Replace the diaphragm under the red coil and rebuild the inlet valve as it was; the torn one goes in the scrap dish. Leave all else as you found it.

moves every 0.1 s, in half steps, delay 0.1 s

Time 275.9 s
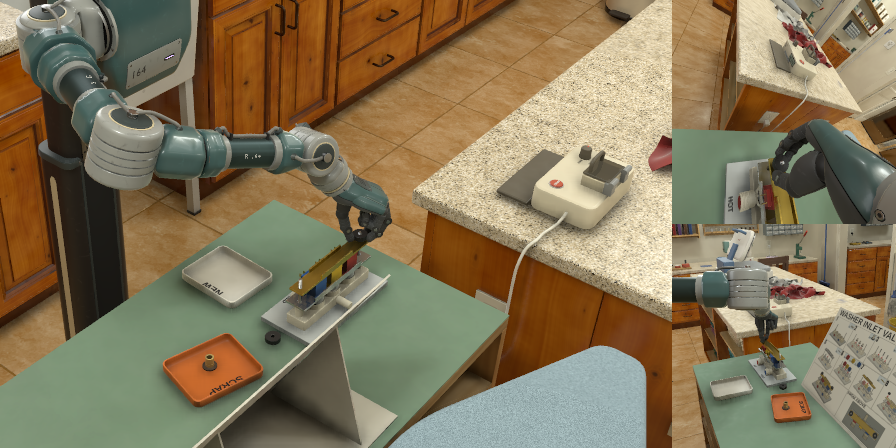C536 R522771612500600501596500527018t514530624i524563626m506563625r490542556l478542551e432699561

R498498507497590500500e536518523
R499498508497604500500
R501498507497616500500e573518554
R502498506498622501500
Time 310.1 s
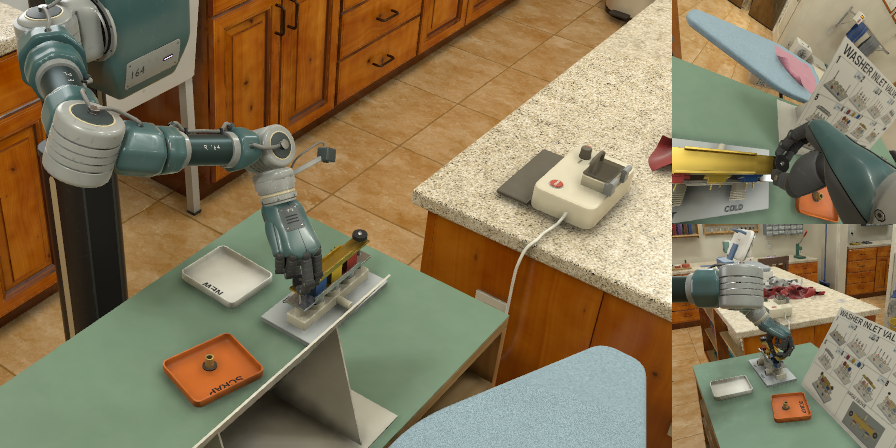C536 R497771578501600501537501407018t516530624i524563625m506563625r490543556l478542551e419694555

R500498503498624504500t501507498i499497499m500498499e584530545
R500498503500624503500t500501500i500501500m500501500e574526546
R500498503498562501500t500499500i500502500
R498496504498466501500i500502500m500502500
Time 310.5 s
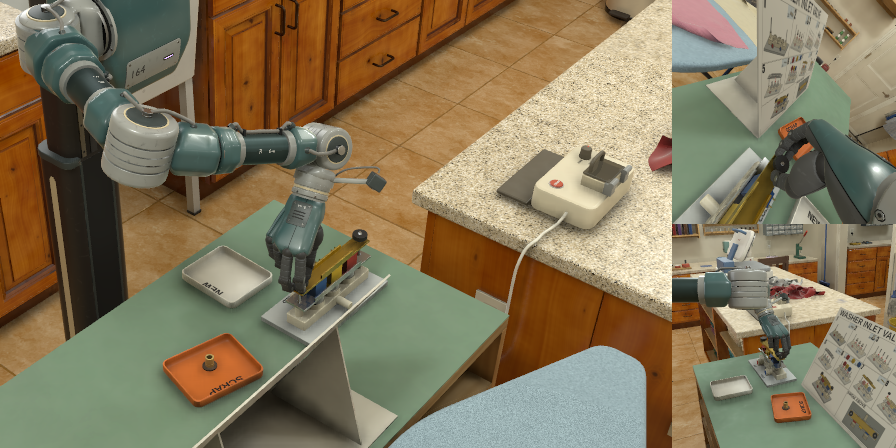C536 R497771578501600500454501411020t516529624i524563625m506565625r490543556l478542551e437700564

R495496504500400500500t501498500i500502500m500502500e450466469
R497496505500378500500t500497500i500503500m500503500
R498496504500376500500t500497500i500503500e414468459
R499496506500376500500i500503500r500499502l500499501
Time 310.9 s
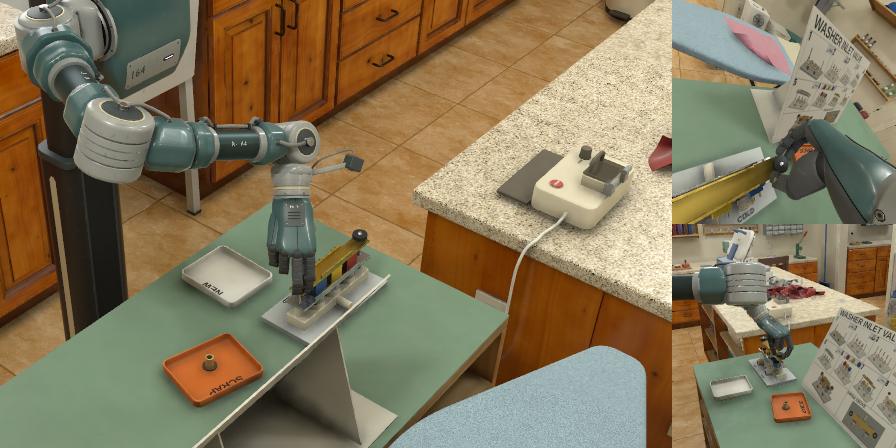C536 R497770578500600500521500402025t517526625i524566625m506567625r490543556l478542551e429695559

R498498504500376500500t499499500r500498504l501498503e395478464
R497500505500374500500r500499503l501497504
R498498504502388499500m501501500r500499506l500499505
R500498503502410499500t499500500e451480493
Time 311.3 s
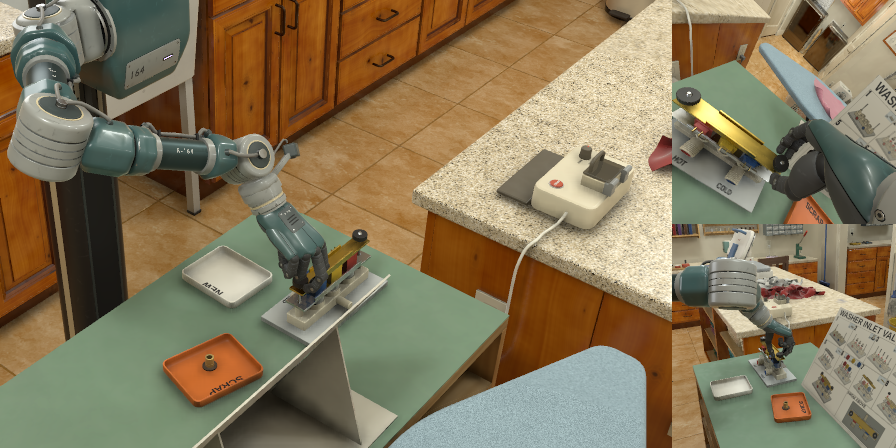C536 R496770579499600499589501455029t516525625i524569625m506568625r490541559l479539555e409691552

R501498502502426499500r500499504l500500503
R500498503502432499500r500500502
R498498501502440499500r500500502l501500502
R502498499500448497500r500500502
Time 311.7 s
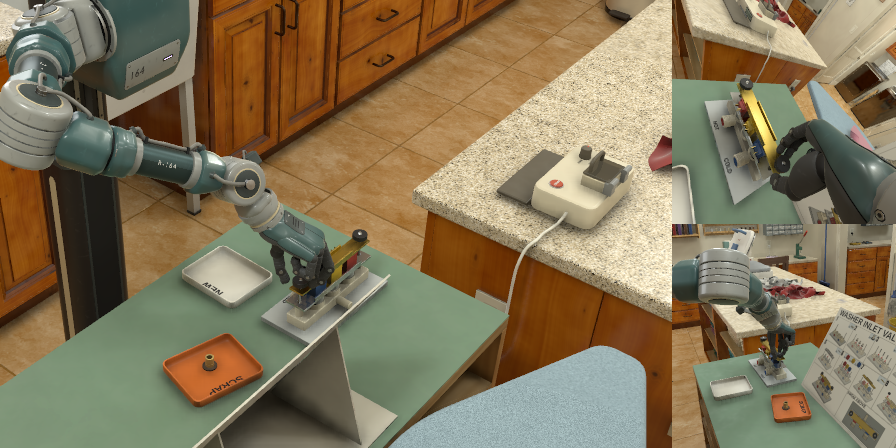C536 R496770579499600500600501507029t515525625i524569625m507569625r490540564l478539558e403686552

R502498499500452497500e491528495
R500500500500452500500e481560489
R498500501500450500500
R498500501500440500500
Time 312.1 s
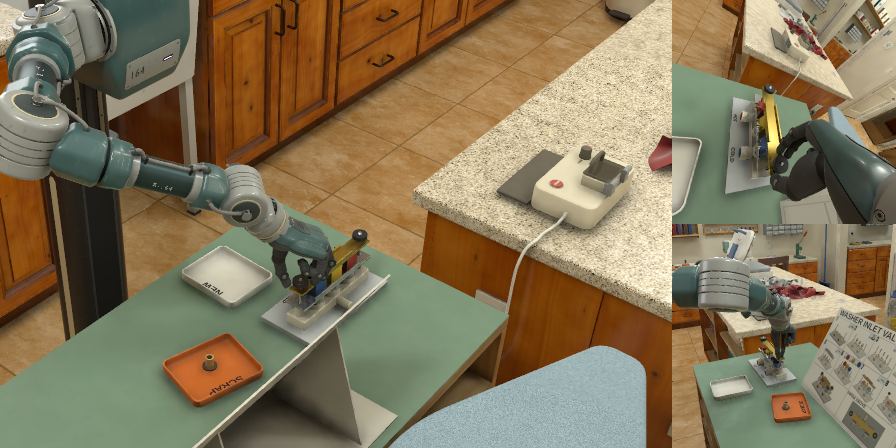C536 R497770578500600500591500541029t515525625i524569625m507569625r490540566l479539559e401689551

R500498503500428500500
R500498503502420499500
R500500503500404497500e561538513
R500500503499388498500
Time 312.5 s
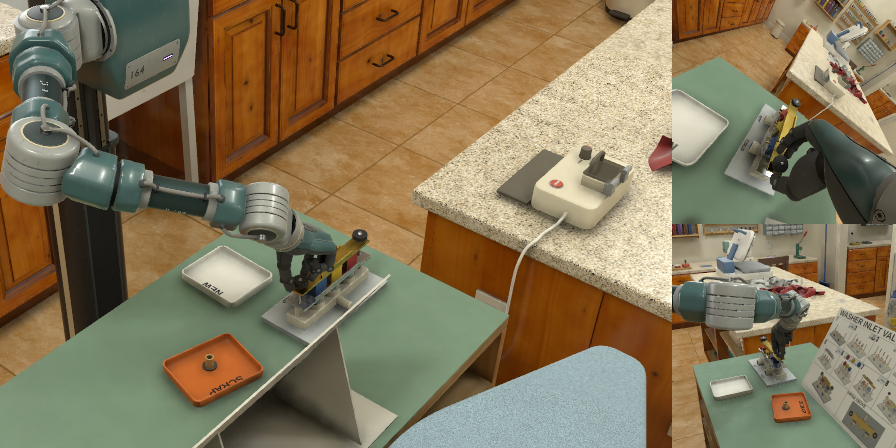C536 R496770578500600500558500581029t515525625i524569625m507569625r490540566l479539559e405700551

R502500503500378500500e613520536
R501500502500376500500
R500502503498374501500e612502554
R498502501497374500500t500502500i500499500m500499500
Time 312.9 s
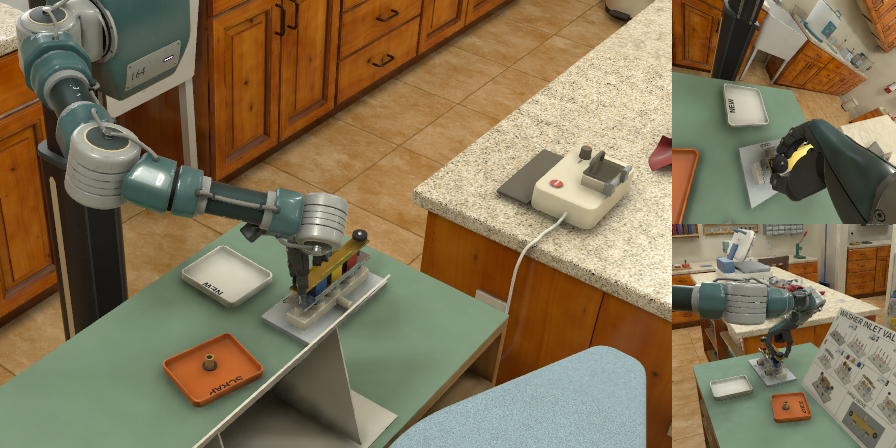C536 R497770578501600501475499597029t515525625i524569625m507569625r490540566l479539559e425704558

R501500502497376500500t500506500i500495500m500495500
R500502500497380500500e568490548
R500500500497416502500t500505500i500495500m500495500
R498498501497462502500t500499500i500495500m500495500
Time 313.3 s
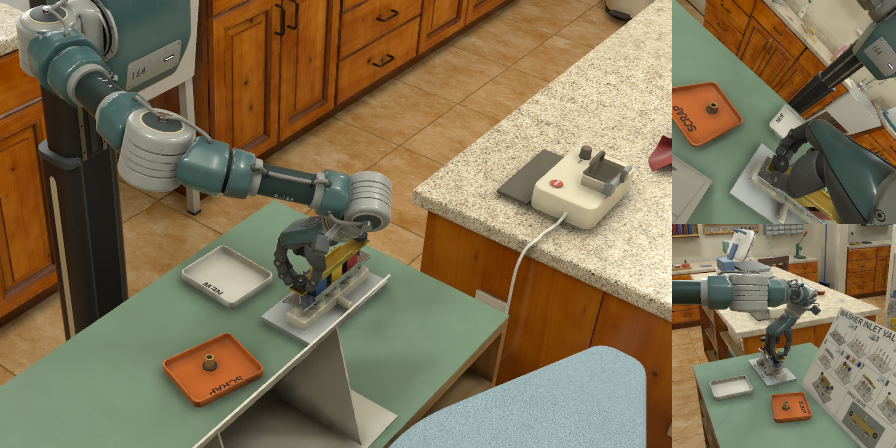C536 R497771578501600502411500545021t515528625i524564625m507565625r490540566l479539559e442704568

Rt500505498i499498499m500499499
Rt500511497i499497499m500497499r500500498l500500498
R500498500497500500500t500517495i499496498m499496497r500500497
Rl501500497
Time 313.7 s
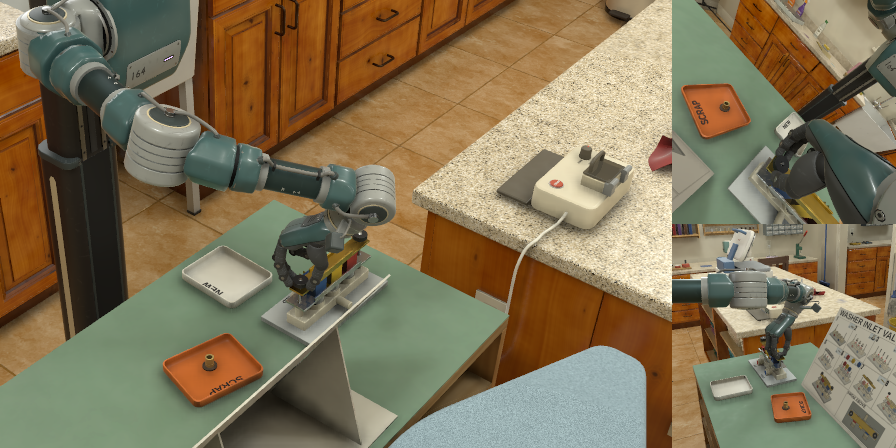C536 R497771578500600501407499537019t516529624i523563625m506564625r490540565l479539558e444703569

R498498501497518500500i499494499m500494498r500500497
R497498502497564500500i499494498r500500497l501500498e476506483
R495498504499604498500m500493498l500500498
R497498502500622500500t502514496i499494498r500500497l500500498e430514453
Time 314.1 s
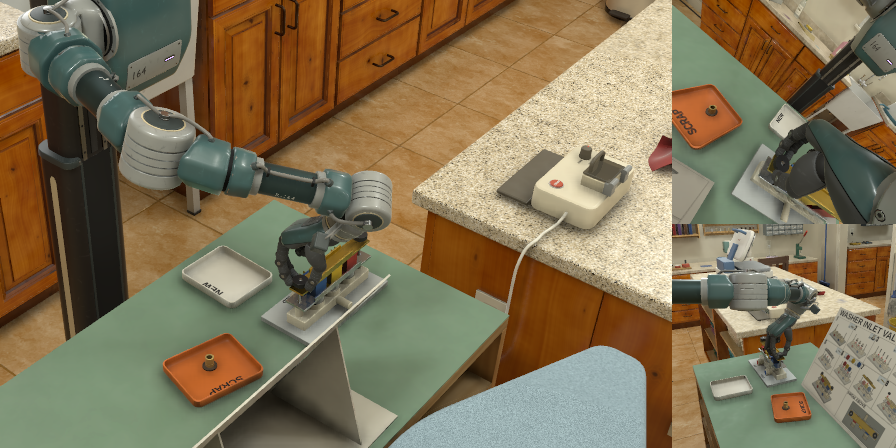C536 R497771578500600500422500563018t514530624i524563625m506564625r490540561l479540556e442703568

R497498502500624500500
R498498504500624500500r500501497l500501498e396500450
R498498504502626499500
R498498504499626498500e392484460
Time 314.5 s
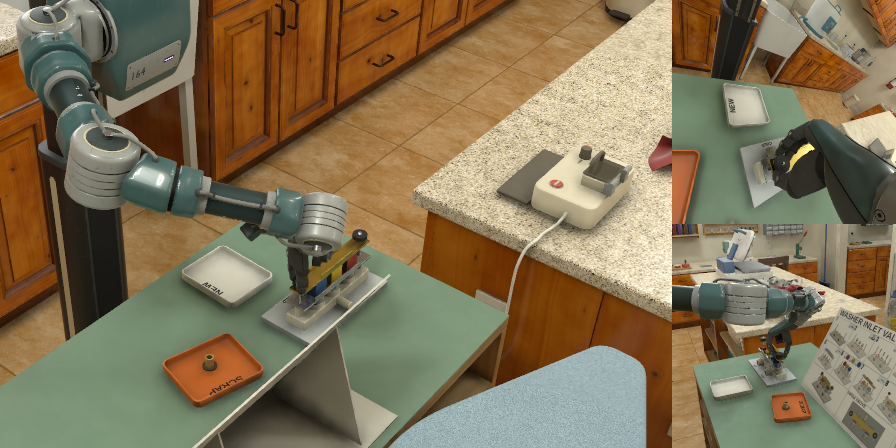C536 R497771578499600499500501600018t514531624i524563625m506564625r491541558l479540553e424705557

R498498504499618498500t503514496r499501498l500501498
R498498504500600497500e424468481
R499498506500586497500
R499498506500578500500t503513496m500492497r500502499e472448497
